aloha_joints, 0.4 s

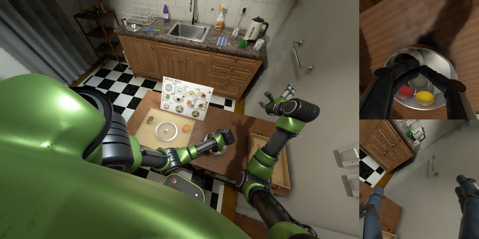R joints 0 23 115 16 -100 25, 718 -196 1251, 96 -3 -29, 24 -45 86, 126, tips 0 -75 146, 12 74 147, -12 74 147. L joints -38 13 80 -29 -105 -71, 458 -35 874, -4 -15 -99, 24 96 -16, 0, tips 0 9 144, 12 -8 145, -12 -8 145. Torso joints 738. Base. Camera 94 32 1729, 45 25 -86, 49 -87 0
[-0.667, 0.232, 1.399, -0.508, -1.834, -1.233, 0.00, 0.000, 0.009, 0.144, 0.012, -0.008, 0.145, -0.012, -0.008, 0.145, 0.000, 0.398, 2.006, 0.276, -1.753, 0.441, 1.00, 0.000, -0.075, 0.146, 0.012, 0.074, 0.147, -0.012, 0.074, 0.147, 0.738, 0.000, 0.000, 0.000]

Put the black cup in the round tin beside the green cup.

[-0.670, 0.246, 1.294, -0.496, -1.755, -1.184, 0.00, 0.000, -0.002, 0.139, 0.012, 0.000, 0.142, -0.012, 0.001, 0.142, -0.001, 0.397, 2.006, 0.275, -1.753, 0.441, 1.00, 0.000, -0.075, 0.146, 0.012, 0.074, 0.147, -0.012, 0.074, 0.147, 0.738, 0.000, 0.000, 0.000]
